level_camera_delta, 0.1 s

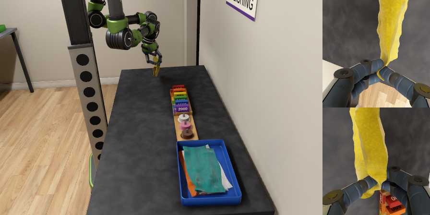R -54 589 1549, 36 93 9, 92 -37 12, 0, tips 0 -5 141, 12 7 144, -12 9 145. L -68 585 1728, 37 93 -2, -92 37 -12, 0, tips 0 13 143, 12 3 144, -12 1 143. Base. Camera 737, -2 50 86, 100 5 0

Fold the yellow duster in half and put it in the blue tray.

R498478472501495491500t500518490i500484492m500481491 L490477472501495492500t500479489i500517489m500514492 B500500500
